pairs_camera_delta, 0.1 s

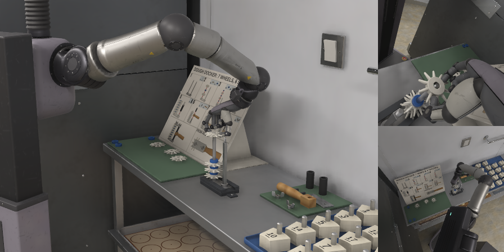R 76 29 1625, -17 98 5, -76 -16 63, 18, tips 14 18 91, 15 59 91, 6 37 55, -8 36 48. Base. Camera 593, 0 -97 -26

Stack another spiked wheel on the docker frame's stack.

position x=+0 y=+13 z=+4 grip=-15 thumb thumb_x=+0 thumb_y=+3 thumb_z=-1 index index_x=+0 index_y=-4 index_z=-1 middle middle_x=+0 middle_y=+0 middle_z=+1 ring ring_x=+0 ring_y=+0 ring_z=+0 | base forward=+0 left=+0 turn_left=+0.0
